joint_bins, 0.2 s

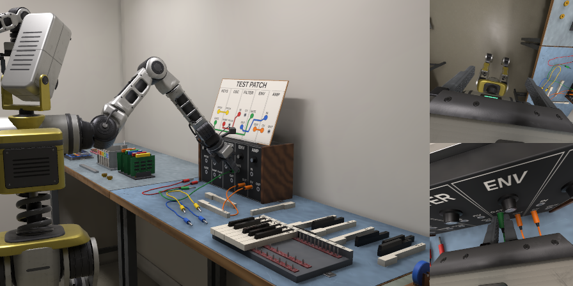R joints 151 38 106 103 -59 -14 -108, 160 -740 108, 12 -63 -77, -98 -18 0, 12. L joints 154 2 -111 59 153 -110 57, 341 -4 464, 0 0 -100, 0 -100 0, 110. Torso joints 390. Base. Camera -1471 34 495, 91 -39 -16, -39 -92 0

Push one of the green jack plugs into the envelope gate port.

126 128 128 128 130 127 128 63 128 128 128 128 128 128 128 255 128 128 128 128
